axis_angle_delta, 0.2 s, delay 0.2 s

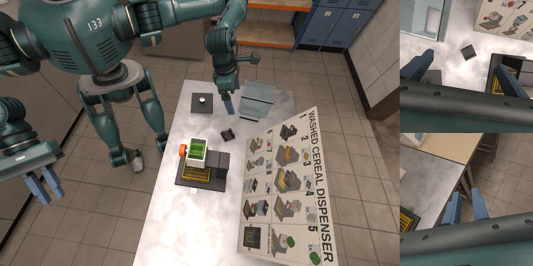R 530 -139 258, 74 7 -67, 9 -100 0, 20. L 382 414 212, 21 26 -94, 81 -59 2, 110. Base. Camera 746 146 708, -48 19 -86, 36 93 0

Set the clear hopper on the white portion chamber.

right position: 0.0 0.0 0.0; rotation: -0.62 -0.29 -0.73 0.1
left position: -5.0 8.9 -0.5; rotation: 0.83 -0.51 -0.22 8.7
base: 0.0 0.0 0.0
